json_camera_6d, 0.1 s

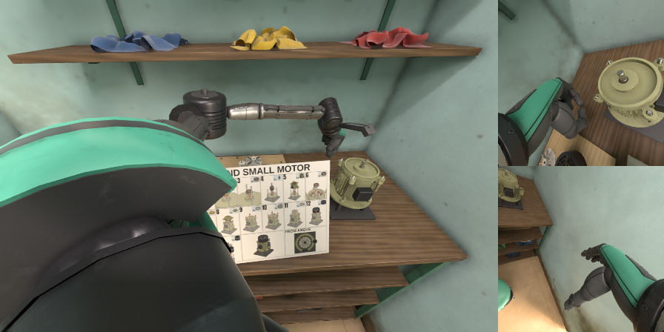R 420 244 -137, 1 77 63, 76 -42 50, 96, tips 15 -12 123, 21 106 124, 4 106 125, -13 107 122, -28 104 102. L 306 -41 664, 2 76 64, -66 49 -56, 0, tips 18 -36 106, 19 -57 108, 6 -45 65, -10 -42 58, -22 -41 53. Base. Head 57 39. Camera 586, -1 -77 -63
{"right": {"position": [0.420, 0.244, -0.137], "rotation": [-0.655, -0.476, 0.587, 0.755, -0.421, 0.502], "gripper": 0.096, "thumb": [0.015, -0.012, 0.123], "index": [0.021, 0.106, 0.124], "middle": [0.004, 0.106, 0.125], "ring": [-0.013, 0.107, 0.122], "little": [-0.028, 0.104, 0.102]}, "left": {"position": [0.306, -0.041, 0.664], "rotation": [0.748, 0.415, -0.518, -0.663, 0.493, -0.563], "gripper": 0.000, "thumb": [0.018, -0.036, 0.106], "index": [0.019, -0.057, 0.108], "middle": [0.006, -0.045, 0.065], "ring": [-0.010, -0.042, 0.058], "little": [-0.022, -0.041, 0.053]}, "base": [0.000, 0.000, 0.000], "head": [0.993, 0.681]}

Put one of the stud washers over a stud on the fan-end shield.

{"right": {"position": [0.420, 0.244, -0.137], "rotation": [-0.655, -0.476, 0.587, 0.755, -0.421, 0.502], "gripper": 0.096, "thumb": [0.015, -0.012, 0.123], "index": [0.021, 0.106, 0.124], "middle": [0.004, 0.106, 0.125], "ring": [-0.013, 0.107, 0.122], "little": [-0.028, 0.104, 0.102]}, "left": {"position": [0.326, -0.041, 0.654], "rotation": [0.746, 0.415, -0.520, -0.665, 0.499, -0.556], "gripper": 0.000, "thumb": [0.018, -0.038, 0.105], "index": [0.019, -0.055, 0.107], "middle": [0.006, -0.044, 0.067], "ring": [-0.010, -0.042, 0.059], "little": [-0.021, -0.040, 0.054]}, "base": [0.000, 0.000, 0.000], "head": [0.992, 0.681]}
